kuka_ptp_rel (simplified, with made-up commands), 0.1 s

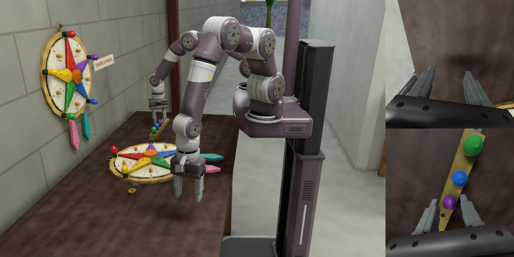R joints 17 52 25 66 0 37 51, 521 -327 50, 0 0 -100, 93 37 0, 42. L joints 43 22 41 95 0 22 -155, 317 431 94, 0 0 -100, 93 -36 0, 58. Torso joints 784. Base. Camera 253 1251 642, 5 -93 -37, -100 -5 -2

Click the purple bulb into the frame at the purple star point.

R: PTP_REL {A1 -0.01, A2 0.61, A3 0.06, A4 -0.35, A5 0.00, A6 -0.32, A7 0.01}
